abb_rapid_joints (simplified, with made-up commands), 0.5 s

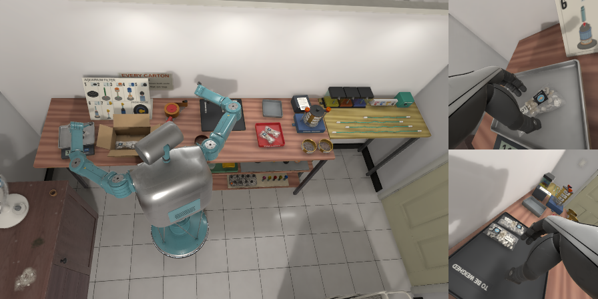R joints 93 59 -100 84 57 -98 140, 506 -514 140, 20 -7 -98, -34 -94 0, 69, tips 15 5 125, 21 89 125, 4 89 125. L joints 71 36 -64 51 43 -57 46, 671 395 76, 0 0 -100, -90 -43 0, 62, tips 15 -7 125, 21 -84 125, 4 -84 125. Torso joints 360. Base. Camera -584 152 1734, 39 -30 -87, -46 -88 10
T_ROB_R: MoveAbsJ [92.7,59.1,-100.1,83.7,56.8,-97.6,140.0], v10, fine, tool0;
T_ROB_R: g_MoveTo 69.0;
T_ROB_R: Set_thumb [15.1,4.9,124.5];
T_ROB_R: Set_index [21.3,88.6,125.2];
T_ROB_R: Set_middle [3.7,89.2,125.3];
T_ROB_L: MoveAbsJ [70.5,35.7,-64.5,51.2,42.6,-57.4,45.6], v10, fine, tool0;
T_ROB_L: g_MoveTo 61.9;
T_ROB_L: Set_thumb [14.9,-7.4,124.7];
T_ROB_L: Set_index [21.5,-84.2,125.2];
T_ROB_L: Set_middle [4.3,-84.3,125.4];
Set_torso [359.9];
Set_base [0.0,0.0,0.0];

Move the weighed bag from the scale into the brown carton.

T_ROB_R: g_MoveTo 69.4;
T_ROB_R: Set_thumb [15.3,4.0,124.5];
T_ROB_R: Set_index [21.3,88.8,125.2];
T_ROB_R: Set_middle [3.7,89.3,125.3];
T_ROB_L: MoveAbsJ [68.6,33.0,-64.4,45.8,41.7,-52.9,44.7], v60, fine, tool0;
T_ROB_L: g_MoveTo 59.3;
T_ROB_L: Set_thumb [15.0,-10.0,124.7];
T_ROB_L: Set_index [20.5,-83.8,125.2];
T_ROB_L: Set_middle [4.3,-84.6,125.4];
Set_base [-0.1,-0.2,0.0];
